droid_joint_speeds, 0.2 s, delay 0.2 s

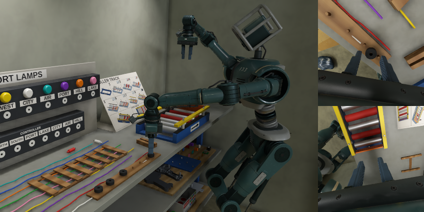R joints 141 46 -103 99 -51 109 -1, 370 -219 1207, 0 -1 -100, 83 -56 0, 32. L joints 90 39 -104 56 -82 79 12, 593 343 869, 0 1 -100, -8 -100 -1, 44. Torso joints 359. Base. Camera 651 1446 1365, -7 -96 -27, -100 7 4

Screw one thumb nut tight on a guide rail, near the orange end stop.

[-0.02, -0.02, -0.01, -0.03, -0.01, 0.00, -0.01, 0.71, -0.05, -0.05, 0.01, -0.11, 0.01, -0.02, -0.06, 0.60, 0.000, 0.000, 0.000, 0.00]
